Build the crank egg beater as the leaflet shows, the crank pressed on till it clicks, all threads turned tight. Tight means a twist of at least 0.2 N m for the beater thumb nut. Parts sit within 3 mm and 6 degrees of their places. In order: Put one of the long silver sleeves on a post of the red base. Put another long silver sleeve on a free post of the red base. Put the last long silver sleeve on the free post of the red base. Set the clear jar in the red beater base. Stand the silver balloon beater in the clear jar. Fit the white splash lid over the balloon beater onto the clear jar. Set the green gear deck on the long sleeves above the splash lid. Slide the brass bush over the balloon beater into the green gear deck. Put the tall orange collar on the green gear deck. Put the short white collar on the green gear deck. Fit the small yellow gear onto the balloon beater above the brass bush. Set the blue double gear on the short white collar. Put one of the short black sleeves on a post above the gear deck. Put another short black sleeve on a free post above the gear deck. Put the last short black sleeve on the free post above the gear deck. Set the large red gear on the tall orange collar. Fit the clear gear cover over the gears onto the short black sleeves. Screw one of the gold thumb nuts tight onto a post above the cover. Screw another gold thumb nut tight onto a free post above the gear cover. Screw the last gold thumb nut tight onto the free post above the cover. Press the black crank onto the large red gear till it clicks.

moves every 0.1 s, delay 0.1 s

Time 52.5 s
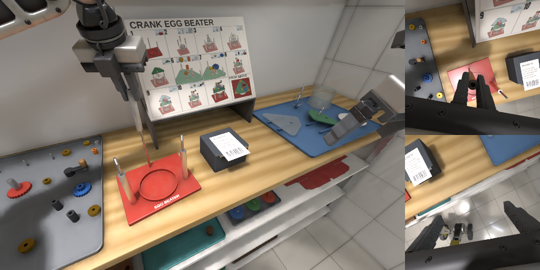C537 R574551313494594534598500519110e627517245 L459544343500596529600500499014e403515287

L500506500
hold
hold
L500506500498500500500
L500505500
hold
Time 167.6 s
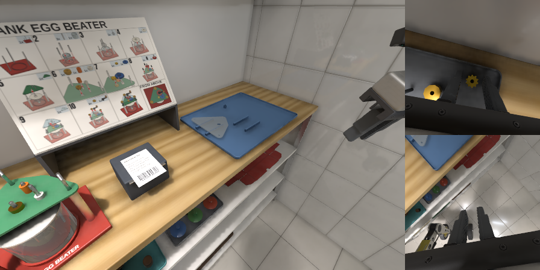C537 R573550313493594533598500519018e627526251 L331602315470590532573500568038e370535231

L500500500500500500462
hold
hold
hold
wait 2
L500491500
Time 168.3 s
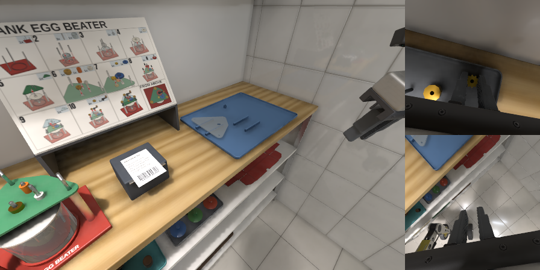C537 R573550313493594533598500519018e627526251 L331602315470590532573500568018e370535231

L503481500500502500500
L513475497500509500500
L525474495500518500500
L535476492500526500500
Re500500501 L542479490499531499500e502502473
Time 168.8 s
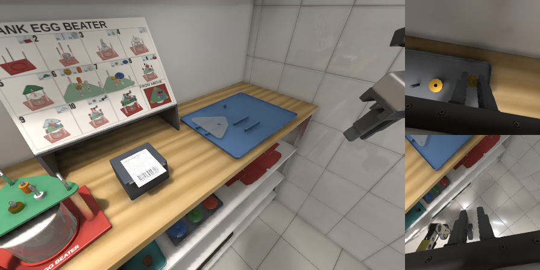C537 R573550313493594533598500519018e627526251 L336592314475590536582500557018e370534225

L546481489499533499500
L547482489500533499500
L547482487500533499500
L547481487500533499500
L546482487500533499500
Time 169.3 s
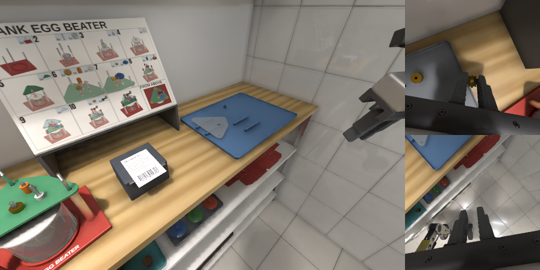C537 R573550313493594533598500519018e627526251 L360582307499590544600500502018e372534212

L546482487499533499500
L546481487499534499500e500503500
Re500497498 L547481486500534499500e500505502
L546481486500533499500e499504505
L546481485500533500500
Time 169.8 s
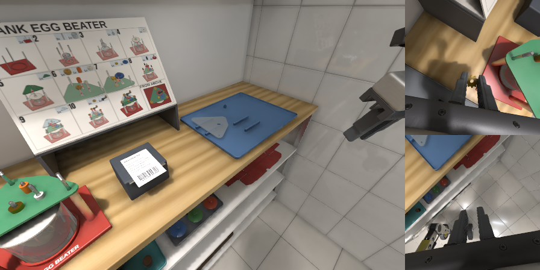C537 R573550313493594533598500519018e627526251 L385571300524590536583500444018e372535209

L545481485499533500500
L544482485499533499500
L542484485499532499500
L537488487500529499500
L524499492500518499500
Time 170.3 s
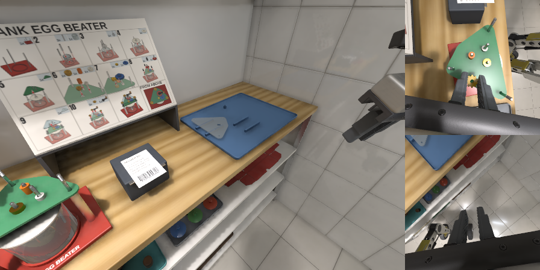C537 R573551313493594533598500519018e627526250 L410562291541590513531500405018e371535218

L511508496500507499500
L503509498
L500503499500500500500
hold
L500500501
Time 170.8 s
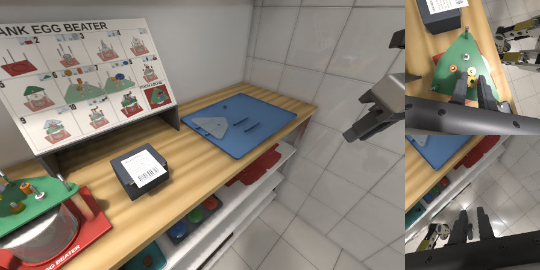C537 R573551313493594533598500519018e627526250 L415564289543590509520500402018e371535218

L501501501
L507503502
L513505503
L511507503
L506508502
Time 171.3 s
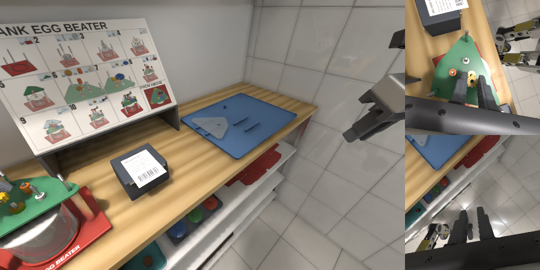C537 R573551313493594533598500519018e627526250 L418565290543590509520500402018e371534220

L502509500
L501508500
L500507500
L500507500
hold
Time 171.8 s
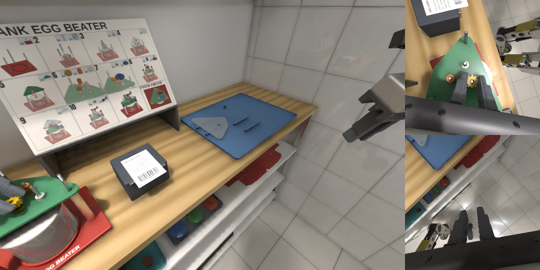C537 R573551313493594533598500519018e627526250 L419569290543590509520500402018e371534220

hold
hold
L500500500500500500513
hold
hold
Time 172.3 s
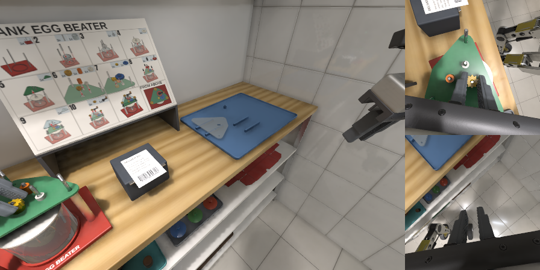C537 R573551313493594533598500519018e627526250 L419570290543590509520500402031e371534219

hold
L500497500
L500490500
L500481500
L500474500
L500471501
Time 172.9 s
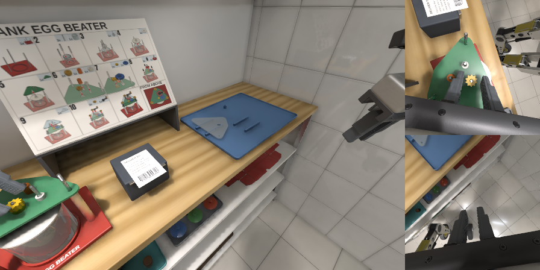C537 R573551313493594533598500519018e627526250 L419566290543590509520500402031e370534220

L500470501
L501474500
L500481500
L500489500
L500495500
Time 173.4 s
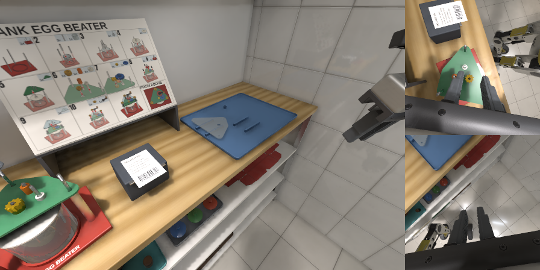C537 R573551313493594533598500519018e627526250 L419552290543590509520500402031e370533225

hold
hold
hold
B500500507
B500500519
R499500500 L499500500 B500500534
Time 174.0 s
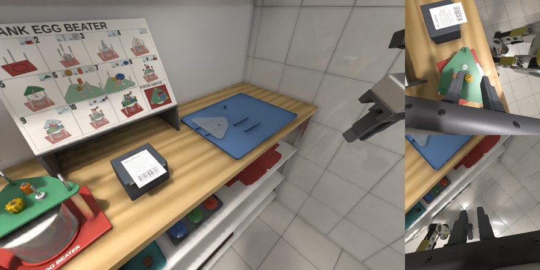C537 R573551313493594533598500519018e627526250 L419551290543590509520500402031e370532226

L499500499 B500500546
L499500499 B500500557
R499500501 B500500565
B500500571
B500500574
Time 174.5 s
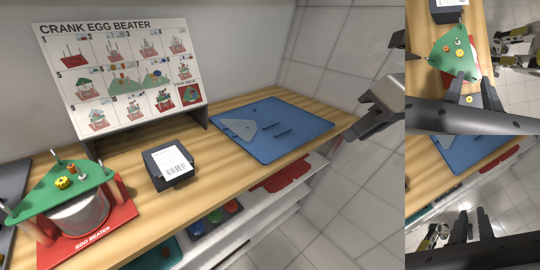C537 R573551313493594533598500519018e627525251 L419551290543590509520500402031e370532226

B500500574
B500500572
B500500567
B500500559
B500500549
